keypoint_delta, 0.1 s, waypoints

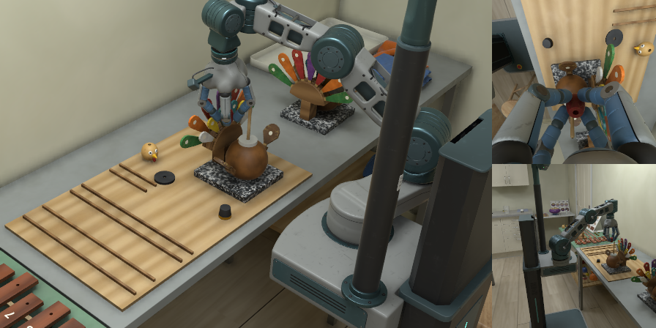R 6 882 1513, 7 99 11, 0 -11 99, 24, tips 0 -18 157, 21 0 156, 0 25 157, -22 0 157. Base. Camera 1114, 3 56 83, 100 -6 0

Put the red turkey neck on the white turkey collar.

R528466528501499515498502487t500510495i485500492m500482492r518500491
